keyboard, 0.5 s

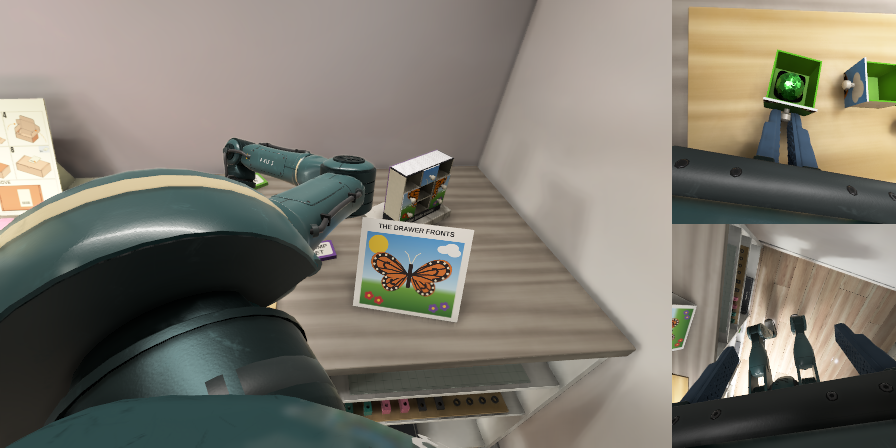R 370 154 32, 0 100 0, 55 0 -84, 110. L -233 467 468, -13 82 -56, -97 0 23, 10. Base. Head 57 40. Camera 505, 0 65 76, 100 0 0

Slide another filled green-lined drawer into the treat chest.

L> d15 r45 s1 e17 x10
